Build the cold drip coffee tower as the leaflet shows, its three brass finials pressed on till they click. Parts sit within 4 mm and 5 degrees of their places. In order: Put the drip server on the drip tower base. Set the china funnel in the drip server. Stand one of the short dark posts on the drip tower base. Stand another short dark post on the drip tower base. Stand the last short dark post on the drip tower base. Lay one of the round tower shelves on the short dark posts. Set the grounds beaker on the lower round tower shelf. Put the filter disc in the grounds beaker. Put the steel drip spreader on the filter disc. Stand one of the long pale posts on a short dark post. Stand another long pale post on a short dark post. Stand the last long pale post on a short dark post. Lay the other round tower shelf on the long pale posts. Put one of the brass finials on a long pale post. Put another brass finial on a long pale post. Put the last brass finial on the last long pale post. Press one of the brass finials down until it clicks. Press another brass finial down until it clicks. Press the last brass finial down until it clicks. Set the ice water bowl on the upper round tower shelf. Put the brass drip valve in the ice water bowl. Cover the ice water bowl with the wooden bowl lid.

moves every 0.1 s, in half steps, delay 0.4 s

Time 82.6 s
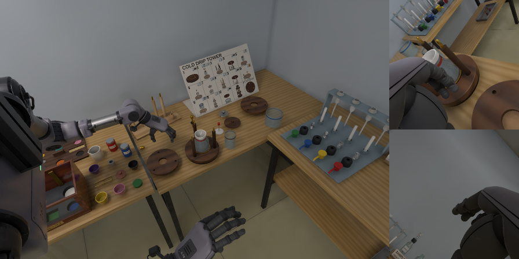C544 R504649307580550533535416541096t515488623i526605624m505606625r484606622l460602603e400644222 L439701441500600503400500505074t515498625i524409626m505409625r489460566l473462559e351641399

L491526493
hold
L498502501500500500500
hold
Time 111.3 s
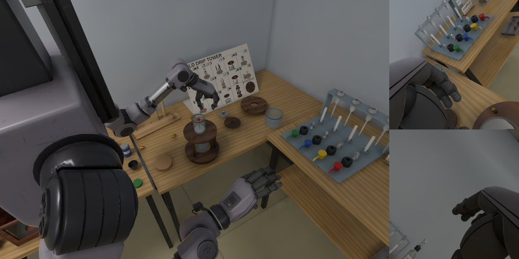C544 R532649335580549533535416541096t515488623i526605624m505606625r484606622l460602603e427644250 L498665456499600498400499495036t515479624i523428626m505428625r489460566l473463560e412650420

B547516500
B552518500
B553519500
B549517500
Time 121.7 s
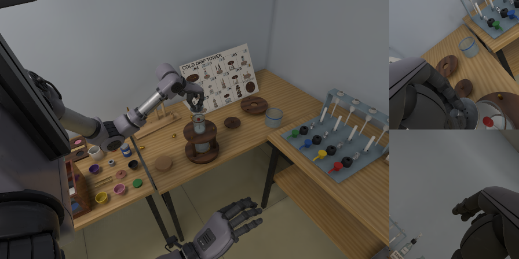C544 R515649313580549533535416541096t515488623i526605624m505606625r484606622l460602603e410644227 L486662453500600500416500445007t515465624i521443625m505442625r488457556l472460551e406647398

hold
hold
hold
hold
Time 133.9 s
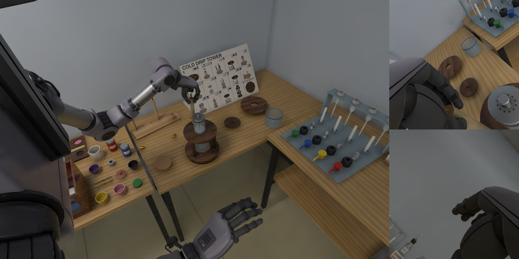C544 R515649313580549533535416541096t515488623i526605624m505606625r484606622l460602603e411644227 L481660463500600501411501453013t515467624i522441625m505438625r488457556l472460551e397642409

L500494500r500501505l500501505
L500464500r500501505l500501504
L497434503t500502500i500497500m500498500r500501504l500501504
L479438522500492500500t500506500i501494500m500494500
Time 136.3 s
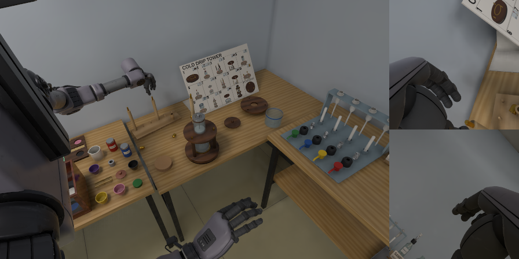C544 R515649313580549533535416541096t515488623i526605624m505606625r484606622l460602603e411644227 L422676516500600499478499402036t515479624i523428625m505428625r489460566l473462560e365622427

L500554500t500496500i500504500m500505500
L501568497
L499564498t500496500i500504500m500503500
L500556500t500496500i500501500m500502500
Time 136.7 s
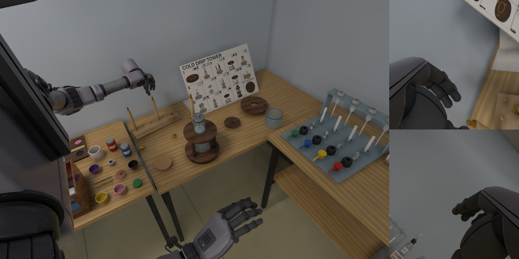C544 R515649313580549533535416541096t515488623i526605624m505606625r484606622l460602603e411644227 L422677516500600500479500402036t515479624i523428625m505428625r489460566l473462560e365623427

L502540499t500501500m500500501
L500522500t500501500m500501500
Lt501493498i500504499m500504498r500500499l500500498
Lt500500501i500500501m500500499r500500501l500501500
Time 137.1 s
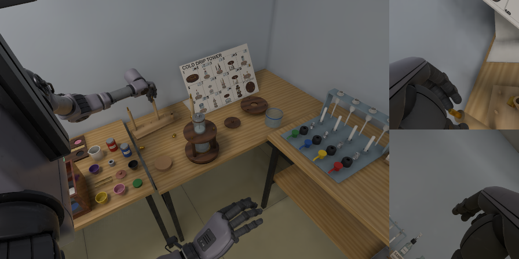C544 R515649313580549533535416541096t515488623i526605624m505606625r484606622l460602603e410644227 L422691516500600500479500402027t515474624i522432625m505433625r489460566l473462560e372629423

Lt500500501i500499500m500501500
Lt500495499i500502499m500504499r500500499l500500499
Lt500499500i500503500m500502501r500501500l500499500
L500500500t500496501i499506501m500503501r500501500
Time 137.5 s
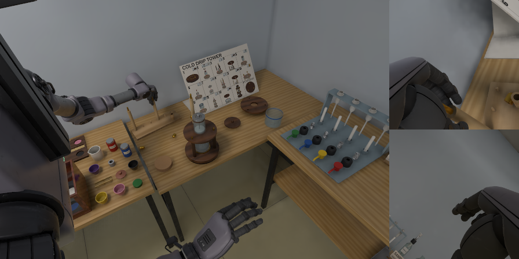C544 R515649313580549533535416541096t515488623i526605624m505606625r484606622l460602603e410644227 L422695516500600500479500402021t516471623i522434625m505435624r489460565l473462559e375631422

Lt500499501i499507501m500503501r500500501l500500501
Lt500496500i500504500m500505500
Lt500496499i500502499m500502499
Lt501488497i500505498m500505498r500500498l500500498
Lt502481493i499509497m500508496r500500497
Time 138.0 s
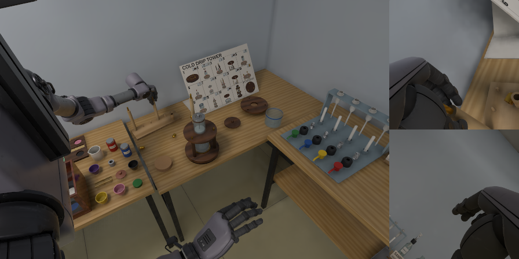C544 R515649313580549533535416541096t515488623i526605624m505606625r484606622l460602603e411644227 L422695516500600500479500402018t515470624i522436625m505437625r489460566l473462559e375631422

Lt502479492i499511496m500510495r500500497l500500497
Lt501484494i499509497m500508496r500500497
Lt501488496i499508497m500507497r500500497l500500498
Lr500500497l500500498
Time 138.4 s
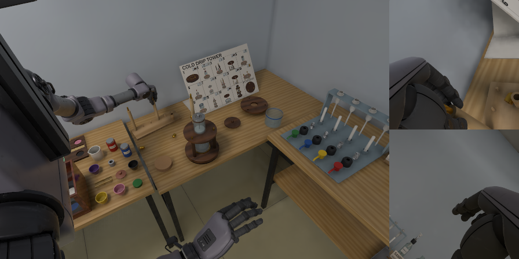C544 R515649313580549533535416541096t515488623i526605624m505606625r484606622l460602603e411644227 L422695516500600500479500402011t515467624i522440625m505440625r489460566l473462559e375631422

Lt501487496i499508498r500500497l500500498
Lr500499497l500499498
L500494500
L501468497r500499498l500499498
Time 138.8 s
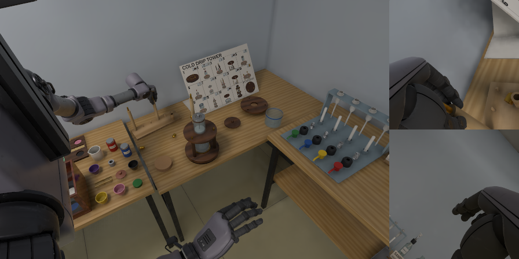C544 R515649313580549533535416541096t515488623i526605624m505606625r484606622l460602603e411644227 L422695516500600500479500402010t515465624i522441625m505441625r489460562l473462556e375631422

L507440491498502501500
L523434467498506501500t501485495r500499499l500499498
L542442439500508500500t501483494i499509497m500508497r500499499
L552454422500508500500t502481493i499510496m500509496r500499499l500499499
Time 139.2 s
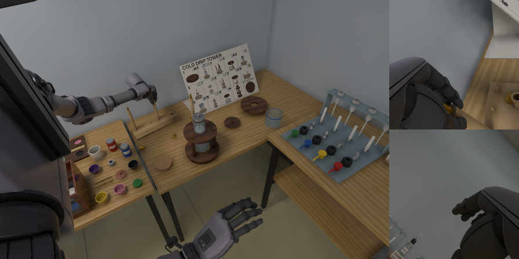C544 R515649313580549533535416541096t515488623i526605624m505606625r484606622l460602603e411644227 L422694516500600500479500402010t515466624i521441625m505441625r488459558l473462553e375631422

L554460421498510501500t502480493r500499499
L556460421497510499500t502481493
L556460421499510498500
L555460419500510500500
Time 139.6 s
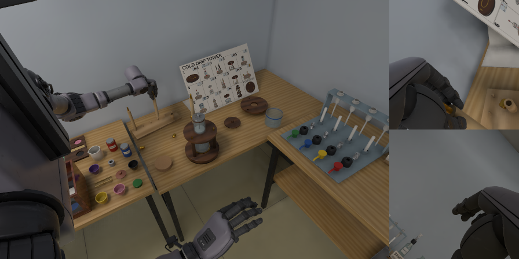C544 R515649313580549533535416541096t515488623i526605624m505606625r484606622l460602603e411644227 L427682509499600501475500403009t515466624i521442625m505441625r488458556l472461551e366628423

L556462421498510501500
L556460421497510499500
L558460420497510499500
L556462421500510500500
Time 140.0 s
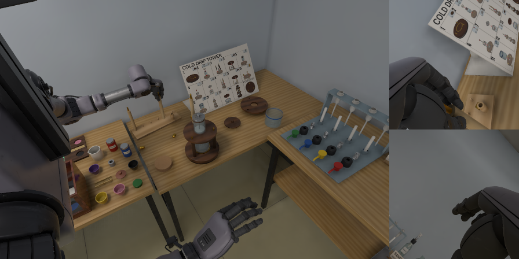C544 R515649313580549533535416541096t515488623i526605624m505606625r484606622l460602603e410644227 L438673492500600501469501405009t515465624i521442625m505441625r488457556l472460551e364630420

L556462421500510500500
L556460421498510501500
L554460421498510501500
L556460421500510500500
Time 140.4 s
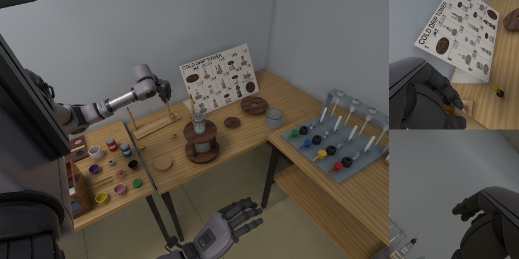C544 R514649313580549533535416541096t515488623i526605624m505606625r484606622l460602603e410644227 L450665475500600500462500408009t515465624i521442625m505441625r488457556l472460551e371638413

L555462419500510500500
L555460419500510500500
L553462424498510501500
L544470439498508501500t502487496i500506498m500507497
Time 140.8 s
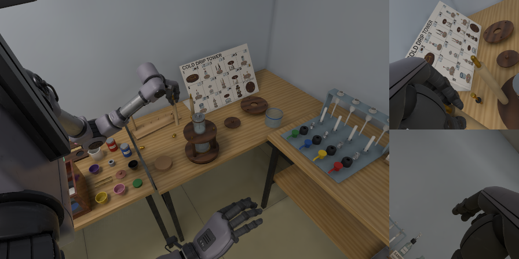C544 R515649313580549533535416541096t515488623i526605624m505606625r484606622l460602603e410644227 L462656458500600500455500411009t515465624i521442625m505441625r488457556l472460551e389648401

L533478454500506500500
L517488473
hold
hold
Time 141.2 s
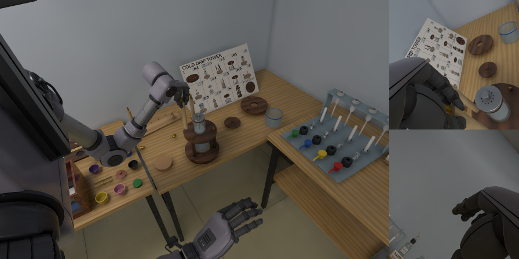C544 R515649313580549533535416541096t515488623i526605624m505606625r484606622l460602603e410644227 L474648441500600501449501414009t515465624i521442625m505441625r488457556l472460551e412651382

L499500503
L500502500
L498516501502500499500
L498530501504500498500
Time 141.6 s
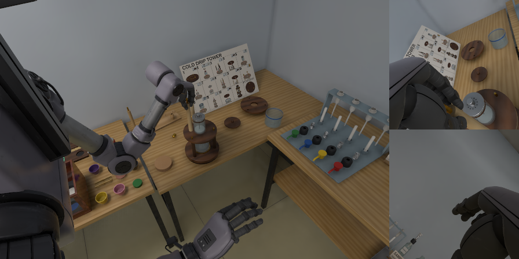C544 R515649313580549533535416541096t515488623i526605624m505606625r484606622l460602603e410644227 L478644434500600501447501415009t515466624i521442625m505441625r488457556l472460551e420650374

L497538499
L499538498
L500534500
L500530500
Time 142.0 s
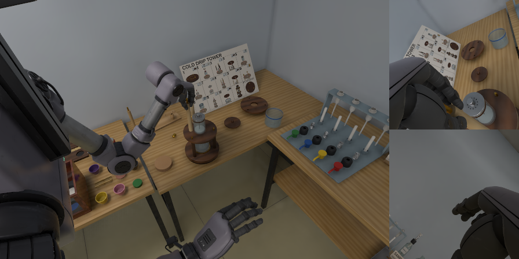C544 R515649313580549533535416541096t515488623i526605624m505606625r484606622l460602603e411644227 L478646435501600501447501415009t515466624i521442625m505441625r488457556l472460551e419651374

L500524500
L500518500
hold
L501502502
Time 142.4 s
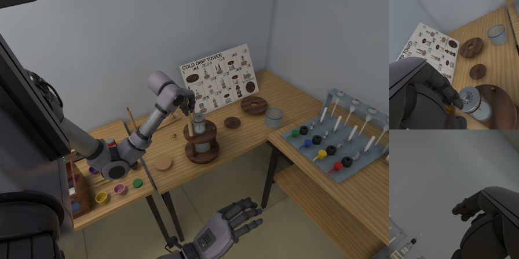C544 R515649313580549533535416541096t515488623i526605624m505606625r484606622l460602603e411644227 L478654434501600502447502415009t515466624i521442625m505441625r488457556l472460551e414653371

hold
hold
L500508500
L500516500t501491497i500504498m500505498
